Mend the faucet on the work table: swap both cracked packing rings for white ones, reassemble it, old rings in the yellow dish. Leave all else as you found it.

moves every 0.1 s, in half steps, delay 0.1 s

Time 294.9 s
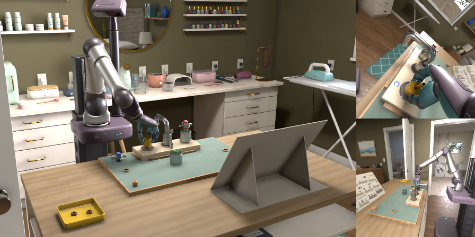C517 R468647658499600500591501540030t514523624i524568626m506567625r490541558l479540553e403549703

R496500501500646498500
R497498503500626498500r499501499l500501499
R497500503500604498500
R497500503500590500500
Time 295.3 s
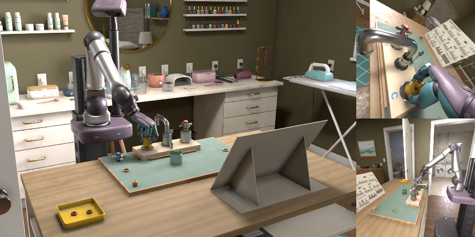C517 R468647658500600501595501468030t514523624i524568626m506567625r490542556l478541551e400543720

R497500505498580500500
R497500505498572500500
R499500504498566500500
R499500504500562498500
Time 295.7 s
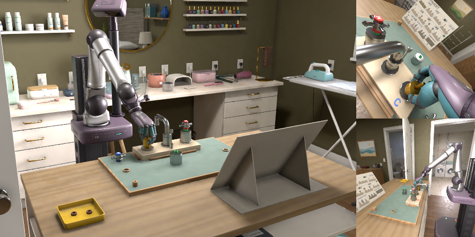C517 R467647658499600501576501435030t515523624i524568626m506567625r490542556l478541551e402541728

R499500504500560500500
R499500504498562500500
R499500504499570502500e555506544
R499500504499578502500
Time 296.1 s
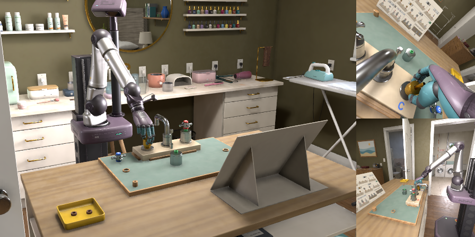C517 R467647658501600501551501414030t514523624i524568626m506567625r490542556l478541551e406541734

R499498504499586502500
R499498502499602502500
R500498502497624503500
R500498502497642503500
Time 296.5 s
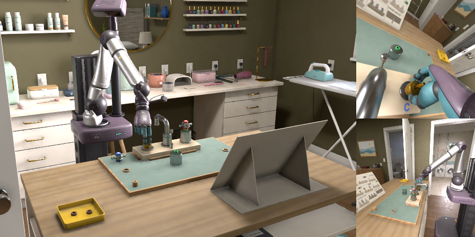C517 R467647658501600502511501401030t514523624i524568626m506568625r490542556l478541551e415543740

R501498504497652503500
R501498504499656502500
R501500504500658502500t505523493r500501499
R501500504500658502500
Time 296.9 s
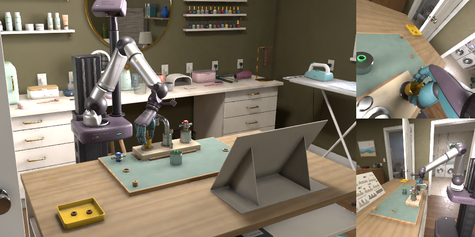C517 R467647658501600500433501426030t514523624i524568626m506567625r490542556l478541551e435550744

R500500502502658501500t505520495i498488497m500491497r500501500
R502500501502658501500t502508499i499495499m500496499
R502500501502654501500t500499500i500501500m500501500r500499500
R502498501502618501500t500497500i500503500m500503500r500499500
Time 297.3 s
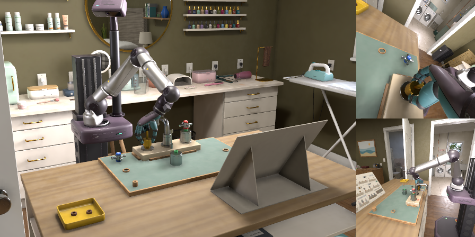C517 R467647658501600499401501489030t514522624i524568626m506567625r490543556l478542551e453563736

R502498501504568501500t501496500i500505500m500504500
R501498504504496501500t501492500i500510500m500509500r500500503l501498502
R499498504502430500500t501495500i500507499m500508499r500499503l501498505
R497498503500382500500t501498500r500499507l500499504
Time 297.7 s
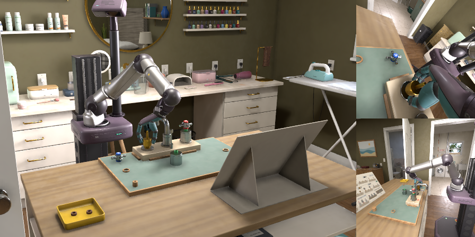C517 R468647658500600500405500532045t514516625i524576626m506575626r490542557l479540552e458570727

R497498503500356500500m501501500l500499503
R498498500499346502500t500501500i500499500
R498498500499342502500m500498500r500500502l500500502
R500498502499340502500m500499500r500500502l501500502
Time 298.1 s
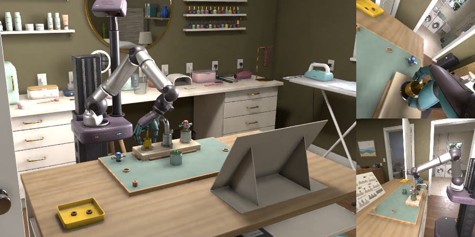C517 R467647658501600500404501473048t515516624i524578625m506579625r490541563l478539556e450561738

R500498502498340500500r500500502
R501500504500340500500l501500502
R499500504500342500500l500500502
R500500506498356500500
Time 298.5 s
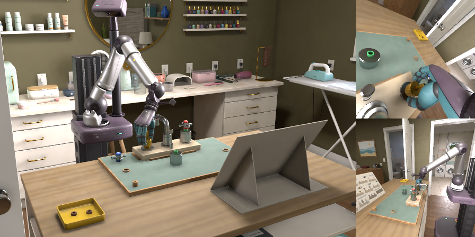C517 R467647658500600501463501407047t515516624i524577625m506578625r490541565l479539558e432549744

R500498506498376499500
R499498504498396499500
R499498502498408499500
R498496499498420499500
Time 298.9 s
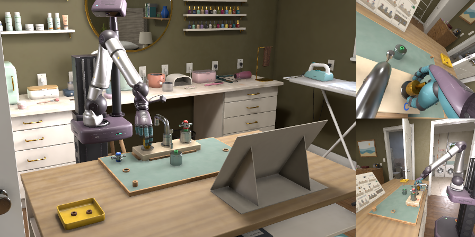C517 R468647659500600501521501402047t515516624i524577625m506578625r490541566l479539559e414542739

R498494499498430499500
R495494497498436499500
R496496499498440499500
R496498499498440499500
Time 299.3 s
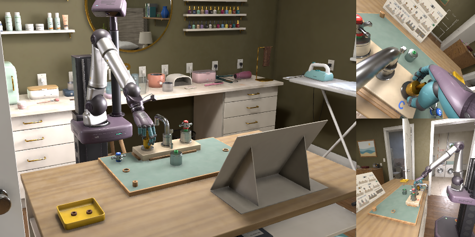C517 R468647659499600501560501420046t515516624i524577625m506578625r490541566l479539559e406541733

R498496499498434499500
R500496498500428498500
R500496500500422498500
R500496500500414498500
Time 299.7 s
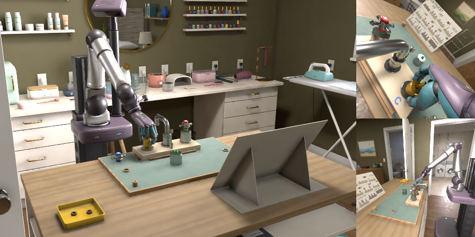C517 R467647659499600500580501440046t515516624i524577625m506578625r490541566l479539559e401541727

R500496500500394498500
R500496500500374498500
R500498498499356496500
R498498499501348498500
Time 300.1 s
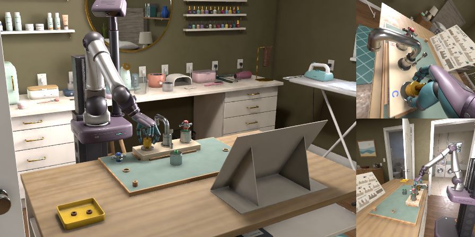C517 R468647659499600500599501486046t515516624i524577625m506578625r490541566l479539559e400543717

R496500499501344498500
R494500500502342500500e538564383
R494500500500342500500
R494500500500342500500t500505500i500496500m500495500
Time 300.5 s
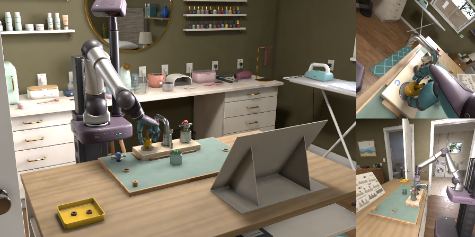C517 R468647659500600500573500568046t515516624i524577625m506578625r490541566l479539559e402551699

R496500499500342502500
R496500499500350502500t500505500i500496500m500495500
R498500499500388502500t500504500i500496500m500495500
Rt500504500i500496500m500495500
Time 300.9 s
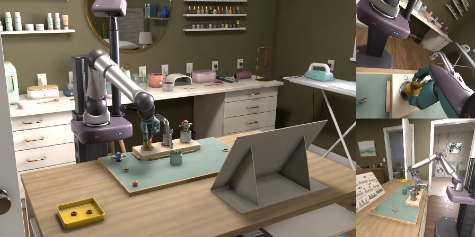C517 R468647658501600500501500600037t515521625i524573625m506572625r490541566l479539559e410560687

R498500500499470502500t500504500i500496500m500495500
Rt500499500i500496500m500500499
Rt500504499i500499500m500498499
Rt500513497i499496499m500494498r500500498l500500498
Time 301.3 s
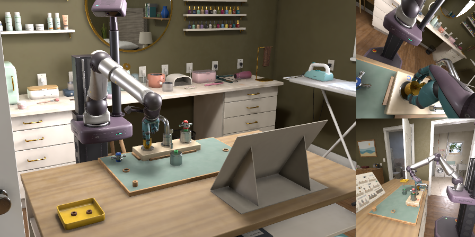C517 R468647658500600500482500598034t516521625i524569625m506570625r490541566l479539559e414563685

R498500500500506500500t501521495i499493498m500490497r500500497l501500497
R498500500500542500500t500516497i499494499m500492498
R499498502500586500500i499493499r500500497l501501497
R499498502500622500500t501516496r500500497e451456541
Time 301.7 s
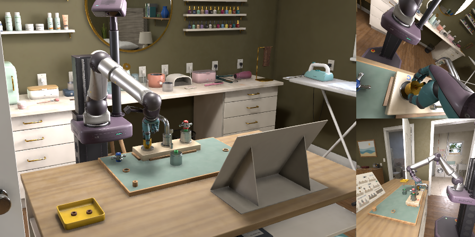C517 R468647658500600500490500599031t515524624i524569625m507569625r490541563l479539557e414563685

R499500502500642500500i499493498m499491497l500500498
R498500500500648500500t502517495r500500497l500500498
R498500500500652498500t502520495i499493498m500491497l500501498
R498498500500652498500t502523494i499492498m500491497r500501497l500501498
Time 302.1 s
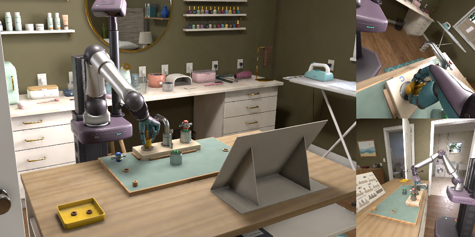C517 R468647658499600500548501587031t515523624i524568625m506568625r490540560l479540554e406556692

R498498500500652498500m500490497l500501498
R498498500500652498500t503523494
R498498500500650498500r499501499l500501499
R498498500500638498500
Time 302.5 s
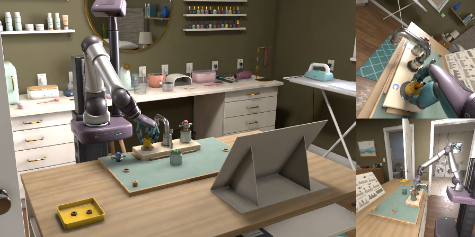C517 R468647658499600500596501528030t514523624i524568625m506568625r490541557l478541552e400547707

R496500501500624498500
R497500503500610500500r500501499
R497500503498594500500
R499498502498578500500
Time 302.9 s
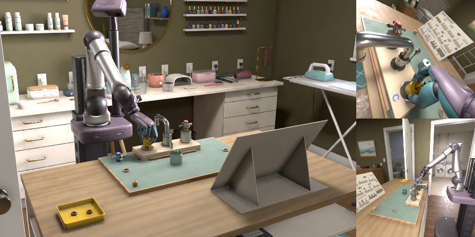C517 R467647658499600501589501454030t514524624i524569625m506569625r490542556l478542551e400542722

R500500502498568499500
R500500502498562499500
R500500502500560500500
R500500502500562500500
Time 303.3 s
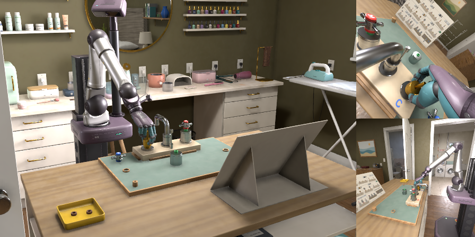C517 R467647658500600500569500428030t515524624i524569625m506569625r490543556l478542551e402541730

R500500502500562500500
R500500502498564500500t504521494i498490497
R500498500498566500500e553508538
R500500500499580502500
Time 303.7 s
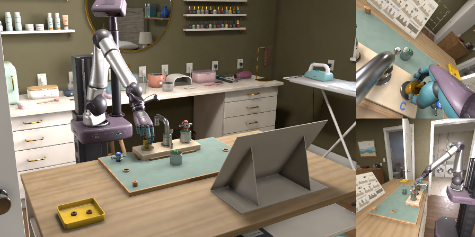C517 R467647658501600501539501408030t514524624i524569625m506569625r490543556l478542551e408541735

R498498500499604502500
R500498500499626502500
R498498500499642502500
R500498500499648502500
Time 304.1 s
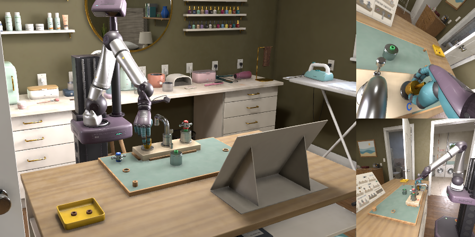C517 R467647658501600501488501401030t515524624i524569625m506569625r490543556l478542551e419544741

R500498502499650502500
R500498502500652502500
R499498502500652502500
R499500502502652501500t505522494i499491498
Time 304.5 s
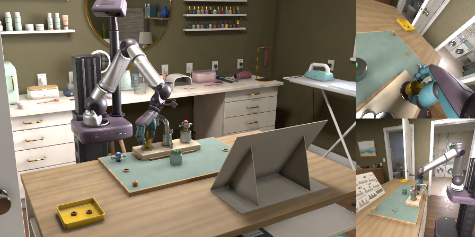C517 R467647658501600499422501437030t514524624i524569625m506569625r490543556l478542551e439553743

R499500502502652501500
R500500502502628501500
R500498502502586501500
Rt509521494i498491498
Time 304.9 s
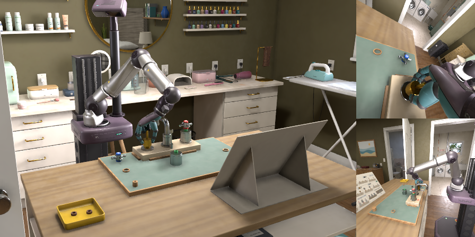C517 R467647658500600499400501506030t511524624i524568625m506569625r490543556l478542551e454565734

R499498504
R499498504502508500500t512521494m499488496
hold
hold
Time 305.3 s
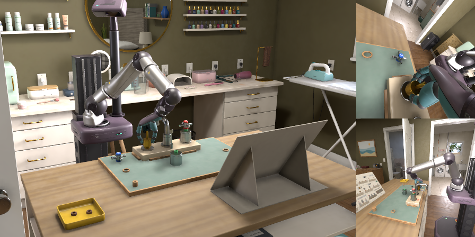C517 R468647658500600499402500518029t512525624i525568625m506570625r490543556l478542551e456568730

hold
Rt506511498i498495499m500494498
Rt499500500i500499500m501500500
Rt500498500i500502500m500502500
Rt500496500i500504500m500504500
Rt502492500i499509500m499508500r500499502l500499501
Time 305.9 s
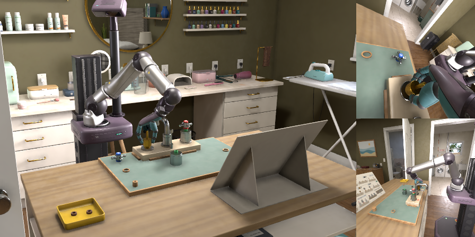C517 R468647658500600499402500519032t511524624i525569625m507571626r490543556l478542551e456568730

Rt503492500i499509500m500507500r500497503l500499503
Rt503495500i499505500m500504500r500498506l500499503
Ri499500500l501498506
R496488501r500500503l500500503
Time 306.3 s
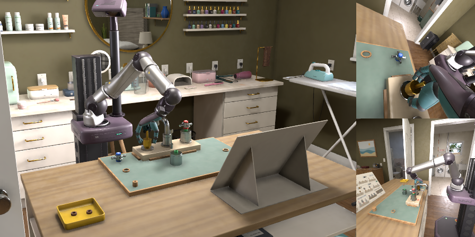C517 R468647658500600500402500519048t514515624i524579625m506578626r490540559l478541553e457568730

R496466501r500500502l500501503
R498432500r500500502l500500502
R500394498500498500500r500500502l501500502
R517386485500480500500t500492500i500509500m500508499r500500502
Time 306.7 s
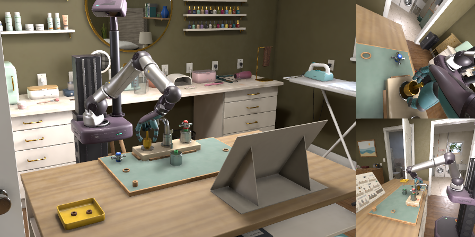C517 R468644658500600500402500519048t515515624i524578625m506578626r490540563l478540558e455567730

R548404463500448500500r500500502l501499501
R578436443500416500500i500507500m500507500
R603466426500392500500
R612486420500382500500
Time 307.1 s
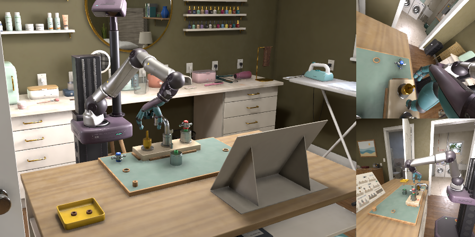C517 R473629654500600500400500500063t514508624i524586625m506586625r490540566l479539559e453564730

R617500417500378500500
R612524422498382500500
R600558429498394499500
R577582447498418499500
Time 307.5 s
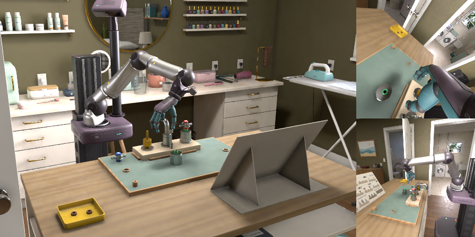C517 R490628642500600501418500443064t514507624i524586626m506587626r490540566l479539560e454566727

R549590467498446499500
R525574483
R509548494
hold
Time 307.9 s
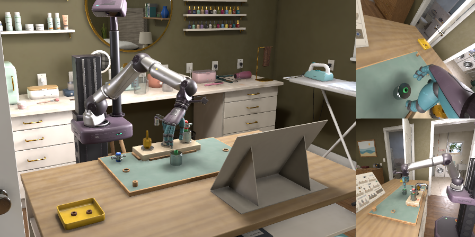C517 R500638635499600500442500419064t514507624i524586626m506587626r490540566l479539559e457569725

hold
R498502500
hold
hold
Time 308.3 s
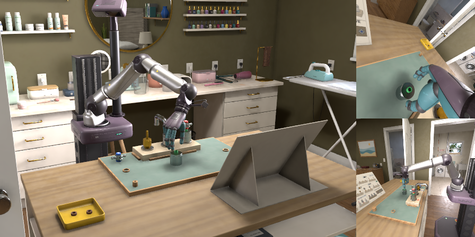C517 R501643635500600500445500417064t514507624i524586626m506587626r490540566l479539560e457570725

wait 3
R496522501
R496544501t501507500i500495500m500495500
R496566499
R496570499m500495500
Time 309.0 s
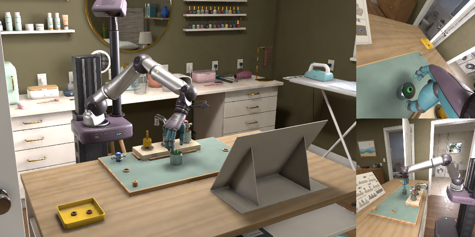C517 R500645635500600500444500417063t515508624i524585626m506586626r490540566l479539559e458570725

R496554499t500504500i500495500m500495500
Rt500504500i500495500m500495500
Ri500495500m500495500
Rt500499500i500495500m500495500
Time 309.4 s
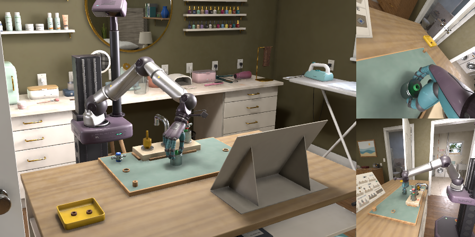C517 R500654635500600500444500417049t515515624i524579626m506579626r490540566l479539560e460573725

Ri500499500m500499500
Rt500507500i500497500m500497499r500500499l500500499
Rt501516498i499494499m500495498r500500497l500500497
Rt501521497i499491499m500492498
Rm500492498r500500497
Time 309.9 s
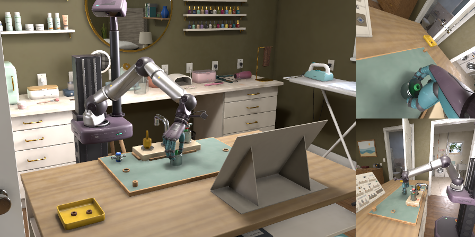C517 R500655635500600500444500417047t515515624i524577626m506576625r490540565l479539559e460573725

Rt502520497i499489498m500490498r500500497l501501497
hold
Rr500500497
R498494500r500501497l500500498
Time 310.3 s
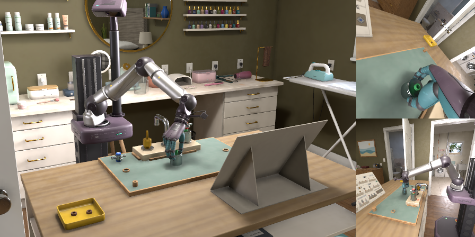C517 R500655635500600500444500417045t515516624i524576626m506576625r490540561l479540555e460573725

R498472500
R495444503t502520496r500501498l500500498
R486406510
R474378519r500501498l500501499
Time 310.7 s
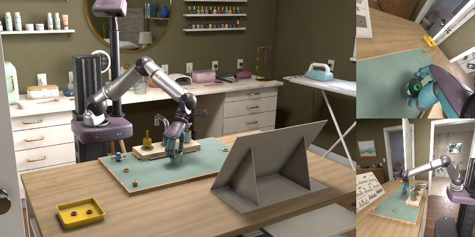C517 R500652635500600500444500417045t515516624i524576625m506576625r490541558l479540553e460572725

R456366532
R435370543
R414392559r499501499l500501499
R397416572
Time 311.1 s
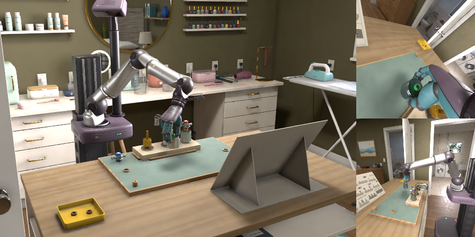C517 R495634638500600499444500417045t515516624i524576625m506576625r490542557l478541552e452563729

R384442581
R380464586
R386482581
R404494568
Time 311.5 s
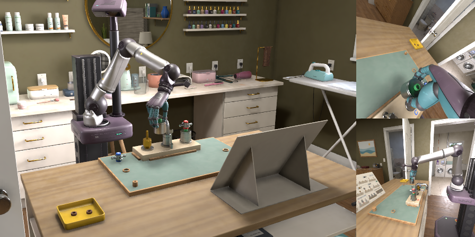C517 R480623649501600499444500417045t515516624i524576625m506576625r490542556l478542551e435551739

R435500545
hold
R484500510
hold
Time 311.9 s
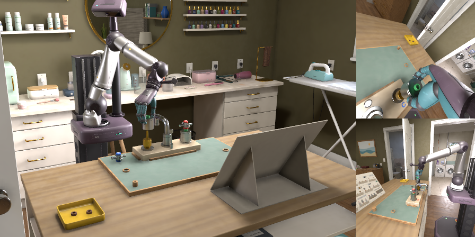C517 R468622658500600500445500417045t515516624i524576625m506576625r490542556l478542551e422545743

hold
hold
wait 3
R497508503502500501500
R497520503
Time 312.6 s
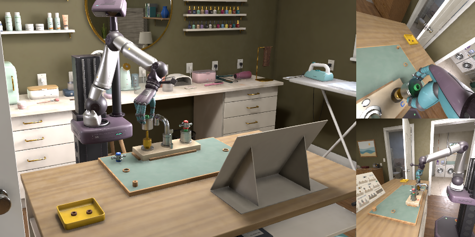C517 R467622658500600500444500417045t515516624i524576625m506576625r490542556l478542551e421544743

R497540503
R496556501
R496562501
R498560500
